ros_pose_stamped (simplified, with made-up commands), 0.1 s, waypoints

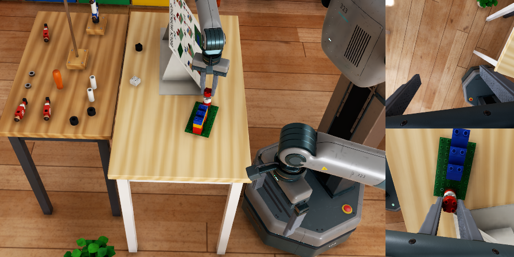R 451 -273 99, 0 0 -100, 74 -67 0, 30. L 634 369 403, 0 0 -100, 0 -100 0, 128. Base. Camera 1077 725 1365, -31 -53 -79, -89 44 5
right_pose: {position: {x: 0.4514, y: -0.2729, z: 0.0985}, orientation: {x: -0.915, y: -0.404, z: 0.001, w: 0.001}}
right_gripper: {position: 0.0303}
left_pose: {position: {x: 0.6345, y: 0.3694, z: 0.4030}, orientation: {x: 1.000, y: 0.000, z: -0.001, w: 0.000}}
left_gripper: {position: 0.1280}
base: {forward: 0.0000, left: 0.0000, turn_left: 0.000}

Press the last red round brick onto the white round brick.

right_pose: {position: {x: 0.4522, y: -0.2716, z: 0.0915}, orientation: {x: -0.915, y: -0.404, z: 0.001, w: 0.001}}
right_gripper: {position: 0.0000}
left_pose: {position: {x: 0.6344, y: 0.3696, z: 0.4030}, orientation: {x: 1.000, y: 0.000, z: -0.001, w: 0.000}}
base: {forward: -0.0001, left: -0.0002, turn_left: 0.000}
